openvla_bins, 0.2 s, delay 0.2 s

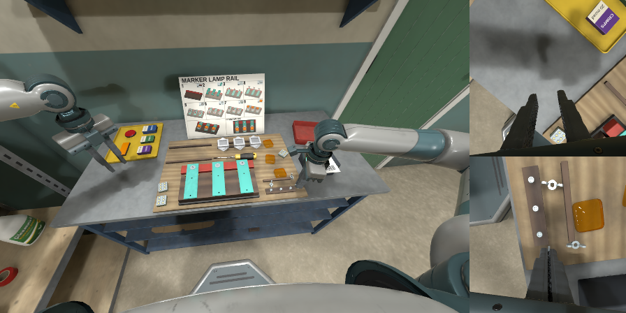R 260 111 628, 0 66 75, 17 -74 65, 2. L -417 27 551, 0 66 75, 53 -64 56, 33. Base. Camera 582, 0 -66 -75

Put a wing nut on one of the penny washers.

125 109 108 129 124 124 0 128 128 128 128 128 128 66 128 128 128
